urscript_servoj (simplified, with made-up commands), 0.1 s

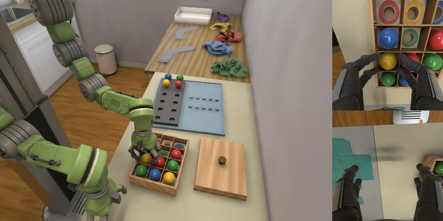R joints 14 -19 68 64 119 149 15, 459 -294 147, 0 0 -100, 0 100 0, 126, tips 18 -74 147, 18 74 147, -18 74 147, -18 -74 147. L joints -30 14 20 74 127 139 -27, 485 -33 81, -1 0 -100, 100 -6 -1, 44, tips 18 30 147, 18 -30 147, -18 -30 147, -18 30 147. Torso joints 809. Base. Camera 679 -494 784, -17 72 -67, 97 23 0
right: servoj([0.2493, -0.3379, 1.1891, 1.1249, 2.0749, 2.6040, 0.2546])
right: rq_move(0)
right: set_thumb([0.018, -0.074, 0.147])
right: set_index([0.018, 0.074, 0.147])
right: set_middle([-0.018, 0.074, 0.147])
right: set_ring([-0.018, -0.074, 0.147])
left: servoj([-0.5155, 0.2440, 0.3446, 1.2988, 2.2166, 2.4252, -0.4720])
left: rq_move(167)
left: set_thumb([0.018, 0.030, 0.147])
left: set_index([0.018, -0.030, 0.147])
left: set_middle([-0.018, -0.030, 0.147])
left: set_ring([-0.018, 0.030, 0.147])
set_torso([0.809])
set_base([0.000, 0.000, 0.0000])

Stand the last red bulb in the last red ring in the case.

right: servoj([0.2491, -0.3370, 1.1882, 1.1245, 2.0753, 2.6036, 0.2551])
left: servoj([-0.5143, 0.2404, 0.3471, 1.3014, 2.2141, 2.4284, -0.4756])
left: rq_move(170)
left: set_thumb([0.019, 0.030, 0.147])
left: set_middle([-0.018, -0.029, 0.147])
set_base([0.000, 0.000, -0.0001])
